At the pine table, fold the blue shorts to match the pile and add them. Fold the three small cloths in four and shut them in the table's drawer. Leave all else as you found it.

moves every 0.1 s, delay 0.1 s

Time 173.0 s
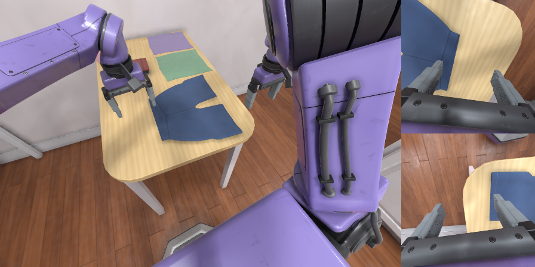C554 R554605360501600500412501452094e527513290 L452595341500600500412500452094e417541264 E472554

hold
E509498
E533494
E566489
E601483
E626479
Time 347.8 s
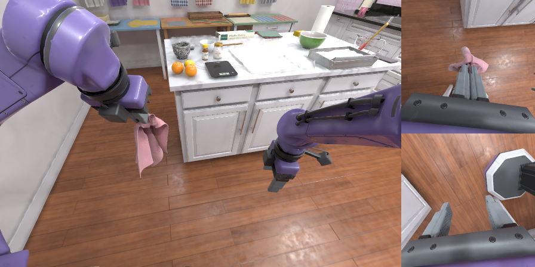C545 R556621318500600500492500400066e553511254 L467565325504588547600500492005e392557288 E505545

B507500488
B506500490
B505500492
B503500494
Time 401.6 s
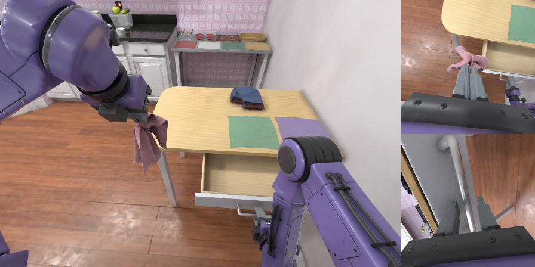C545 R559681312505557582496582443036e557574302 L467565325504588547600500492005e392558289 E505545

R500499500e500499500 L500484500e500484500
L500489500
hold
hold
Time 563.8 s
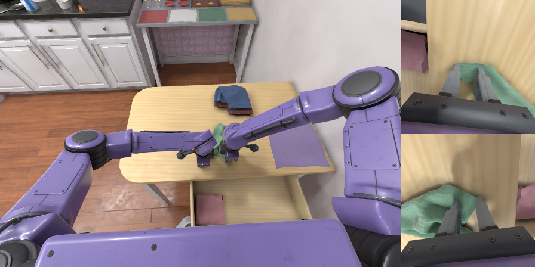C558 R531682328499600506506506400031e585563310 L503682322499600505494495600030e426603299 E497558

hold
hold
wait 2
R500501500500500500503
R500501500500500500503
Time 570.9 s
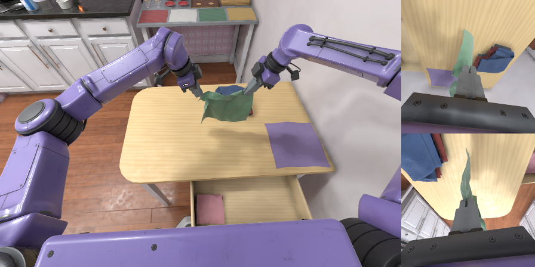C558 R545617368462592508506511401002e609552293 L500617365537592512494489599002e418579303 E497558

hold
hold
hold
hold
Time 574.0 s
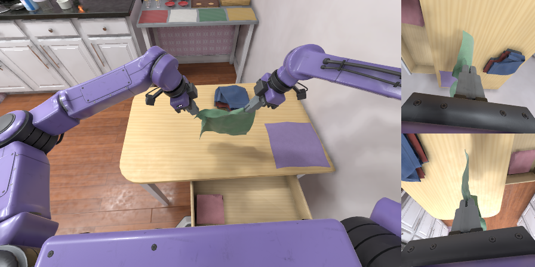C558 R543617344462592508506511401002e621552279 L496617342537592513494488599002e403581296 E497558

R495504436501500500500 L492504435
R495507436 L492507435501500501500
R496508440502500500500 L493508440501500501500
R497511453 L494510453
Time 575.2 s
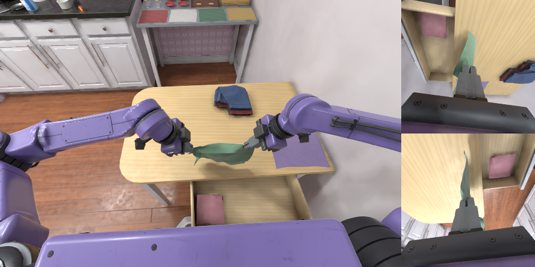C558 R541629316462592508506511401002e631562266 L492629313536592513494489599002e391587286 E497558

R499524532 L498524532497500500500
R498524536498500500500 L498524536
R498525538498500500500 L498525538498500499500
R498525539498500500500 L498526538498500500500
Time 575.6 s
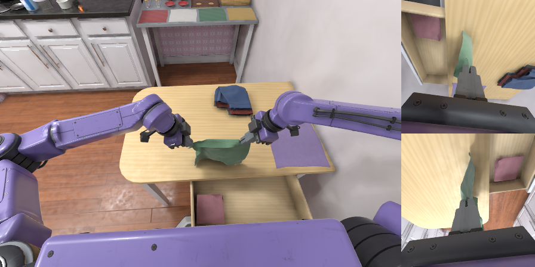C558 R541636326462593505506508401002e625558276 L491636323537593509494492600002e393590287 E497558

R498526538498500500500 L498526537498500500500
R499527537498501500500 L498528537498500500500
R499528536498501500500 L498529536498500500500
R499530536498501500500 L497530536498500500500
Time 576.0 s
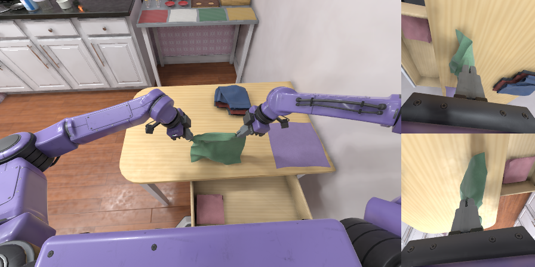C558 R540645338463593502507505400002e618558286 L491644335537593507495495600002e398593290 E497558

R498531536498500500500 L498531535498500500500
R498532535498500500500e477522526 L498532535498499500500
R499532535e477524524 L498532535498499499500
R499531533499500500500e477526522 L498531534
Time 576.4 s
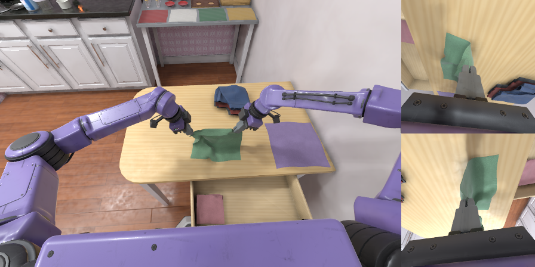C558 R539654349463593500506502400002e610563296 L490654346537593504495498600002e404596293 E497558

R499530532499500500500 L498529532499500500500
R499529531 L498528530499500500500
R499528530 L498527529
R499527529 L498527529
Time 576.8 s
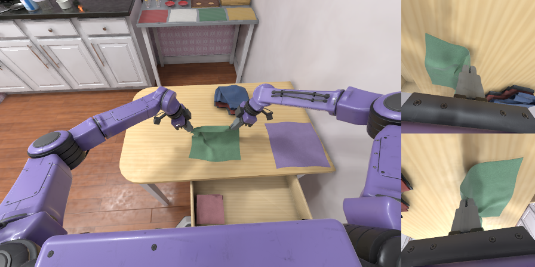C558 R538664360462593498506500400002e603571302 L490664357537593502494500600002e412599296 E497558

R500526528 L498527528
R499525527 L498526527
R500524525 L498524525
R499521521 L499520522
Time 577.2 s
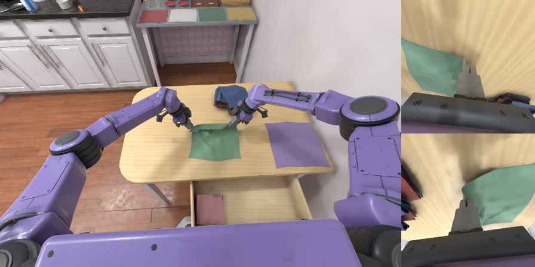C558 R538673369462593498507500400002e594579307 L489673366538593502494501600002e421602298 E497558

R500516516 L499516517
R499510510
hold
L500501501
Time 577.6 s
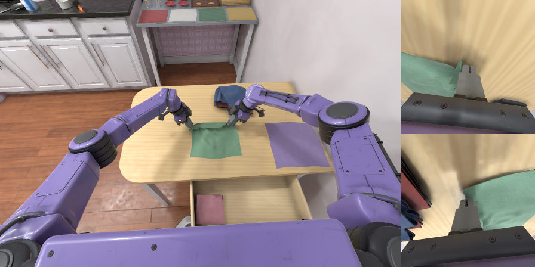C558 R537679375462593498506500400002e588586309 L488679372538593502494500600002e430604299 E497558

hold
hold
hold
R501499500500500500512 L500499500500500500512
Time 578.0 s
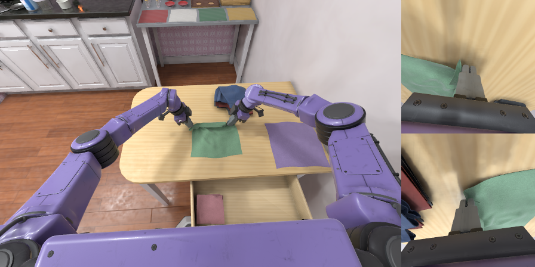C558 R537679375462593498506501400002e587586309 L489679372537593502494500600002e431604300 E497558

R500498500500500500524 L500498500500500500524
R500497500 L500497500
R500495500 L499495500
R501487501 L498487501
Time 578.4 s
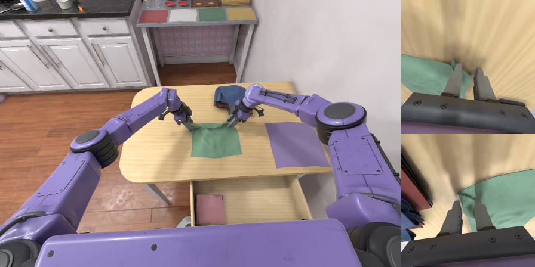C558 R537679375462593498506501400026e587586309 L489678372537593502494500600026e431603300 E497558

R502478503500500499504 L498479503500500501505
R503474503500500497500 L498475502500500503500
R504476501500500493506 L498476500500500507505
R506477496500500488500 L497478496500500512500
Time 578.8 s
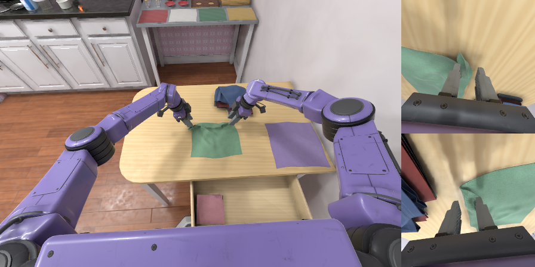C558 R538672376464593498506501400037e588582309 L488672373536593502494500600036e429601300 E497558

R509478492500500484500e502472501 L498478492499500516503
R513481487501500483500e503470499 L499482486499500517500
R516486482501500483504 L502486481499500517500
R520492475501500484500 L506491474499500517500
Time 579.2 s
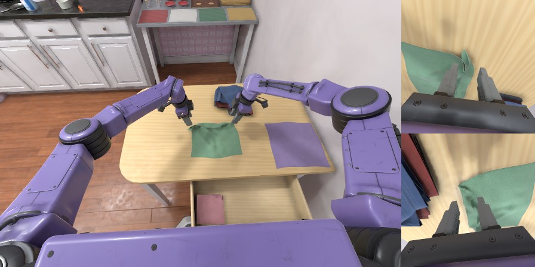C558 R541666373479598499506500400040e589574309 L488666370520598502494500600039e428595302 E497558

R521494470501500485500 L511494470499500516503
R521497469500500487500 L512496469499500513500
R518498473500500489500 L512498473499500510500
R512499481 L508499481
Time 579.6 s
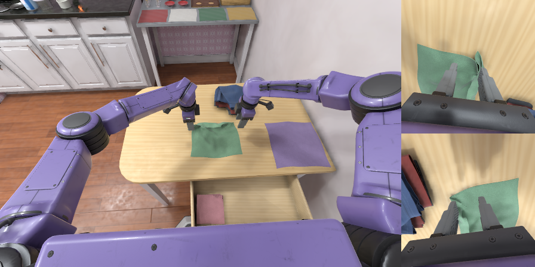C558 R548664365495600501506501400040e592564307 L490664361504600501494499600042e429590304 E497558

L504500490500500504500
hold
hold
hold
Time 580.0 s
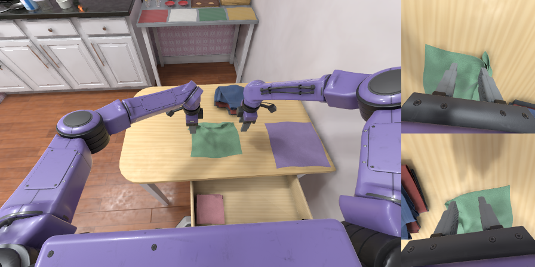C558 R550664361500600501506501400040e593560306 L492663358500600501494499600042e430589304 E497558

R498505500 L501505500
R496510500 L502510500500500500497
R493518501e494515506 L503519500
R491524502500500500496e489517508 L503524501
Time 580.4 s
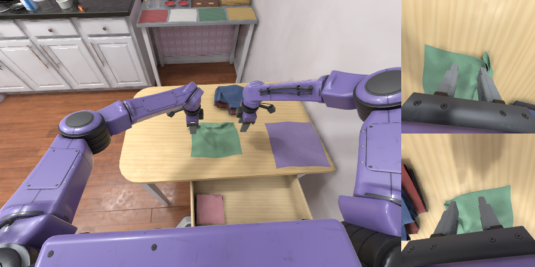C558 R549665361500600500506500400040e592561307 L492665358499600501494499600039e431590304 E497558

R490529502e487521509 L504529501
R490530501e486520508 L504530501500500499496
R490526501 L503526501
R492521501 L502521501
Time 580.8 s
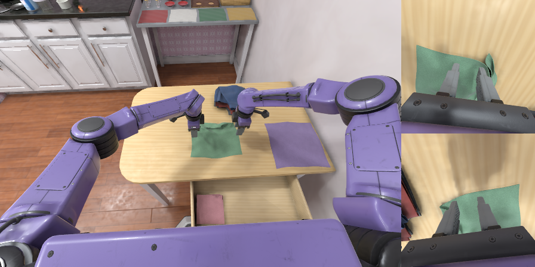C558 R546675362500600500506500400036e588568309 L494675358500600500494500600035e434595303 E497558

R495517502 L501517503500500500500
R498514502 L500514505
R500511504 L500511506
R500508504 L500508507
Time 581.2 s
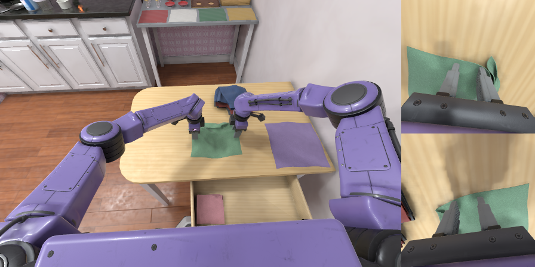C558 R545681362499600500506500400036e585572311 L494681359500600500494500600035e438598303 E497558

R499506504 L501506505
R499506502 L500505503
hold
L500502500
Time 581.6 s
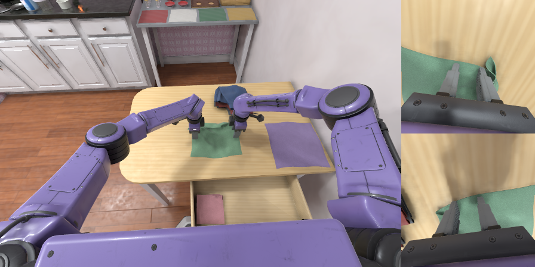C558 R544683363499600500506500400036e584574311 L494683361500600500494500600035e441599302 E497558

R500501500500500500497
hold
R500501500500500500490
hold
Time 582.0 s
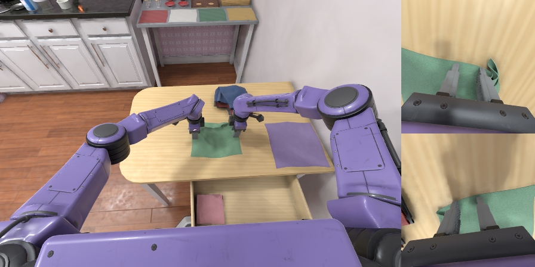C558 R544683364499600500506500400025e584575311 L494683361500600500494500600035e441600302 E497558

R500501500500500500510
hold
hold
hold
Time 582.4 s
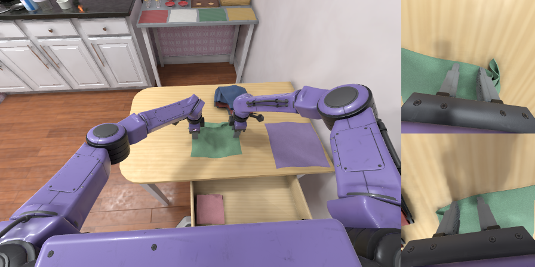C558 R544683364499600500506500400035e584575311 L494683361500600500494500600035e441599302 E497558

hold
hold
R500501499500500500493 L500500500500500500494
hold
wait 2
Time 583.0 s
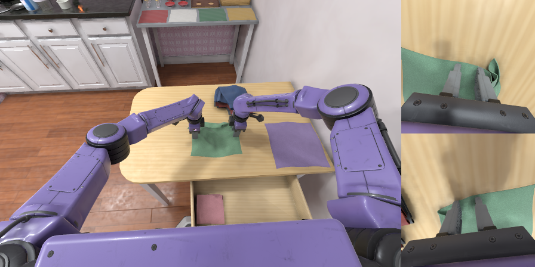C558 R544683364499600500506500400028e584575311 L494683361500600500494500600029e441599302 E497558

R501501500500500500495 L500500500500500500494
hold
R501501500500500500493 L500500500500500500494
hold
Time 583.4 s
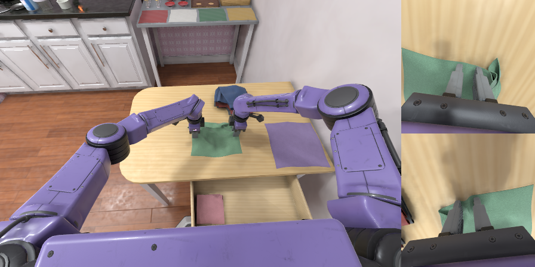C558 R544683364499600501506501400016e584575311 L494683361500600500494500600017e441599302 E497558

R500501500
hold
R500501500500500500495 L500500500500500500494
hold
